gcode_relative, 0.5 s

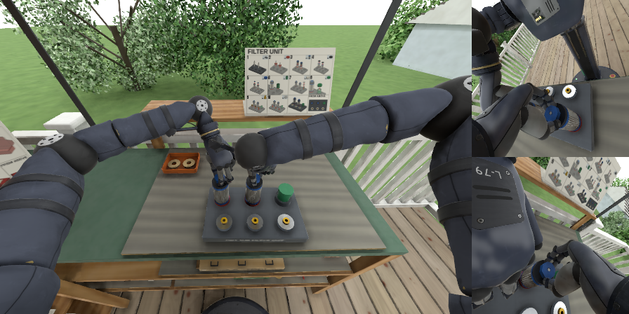R 473 -42 1016, 0 1 -100, 91 -40 -1, 24, tips 10 27 124, 25 67 125, 5 65 124, -10 43 56, -22 42 51. L 468 75 1015, 0 -1 -100, 78 62 -1, 25, tips 17 -26 124, 25 -66 125, 4 -66 125, -10 -43 56, -22 -42 51. Base. Head 3 42. Camera 135 5 1409, 74 4 -67, 5 -100 0

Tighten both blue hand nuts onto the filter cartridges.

T1 G91 G1 X0.5 Y-0.7 Z0.0 A-0.2 B-0.5 C-1.7 S10.0
T1 M100 (thumb) -3.0 -16.7 12.9
T1 M100 (index) 0.8 8.7 4.9
T1 M100 (middle) -0.1 7.1 4.1
T2 G91 G1 X0.4 Y-0.2 Z-0.1 A0.1 B-0.2 C-1.7 S10.4
T2 M100 (thumb) -1.5 15.2 10.0
T2 M100 (index) 0.9 -7.9 4.1
T2 M100 (middle) 0.4 -7.1 4.7
